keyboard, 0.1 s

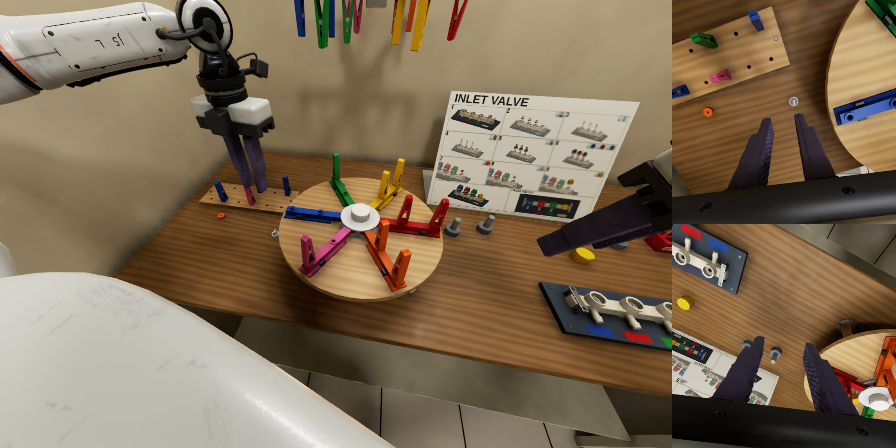R 292 209 175, 8 93 37, -99 12 -10, 50. L -176 288 404, 1 100 -1, 94 -1 -35, 28. Base. Head 28 46. Camera 443, 0 72 70, 100 0 0

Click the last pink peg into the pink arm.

L> a15 f10 w21 q2
